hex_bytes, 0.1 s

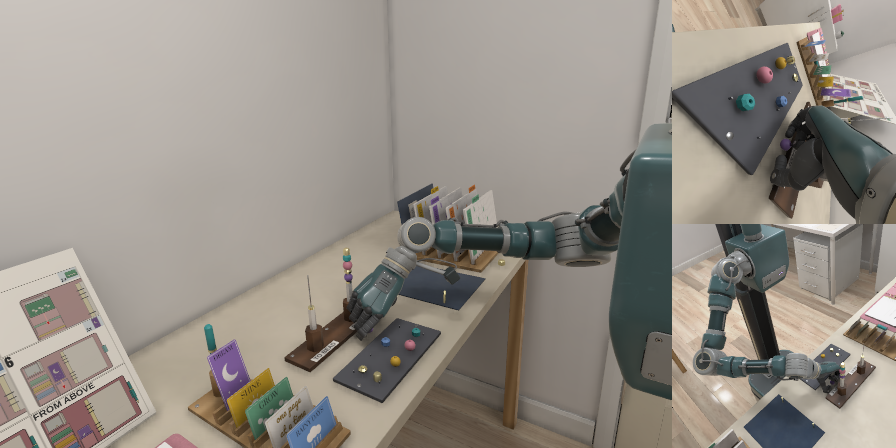R 23 490 752, -40 89 22, -48 0 -88, 18, tips 17 24 106, 17 70 107, 6 44 74, -9 40 66, -22 39 60. Base. Camera 480, -3 32 95, 100 8 0

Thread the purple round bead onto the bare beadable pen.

800800800800800800E19800800800800800800800800800800800800800800800800800800
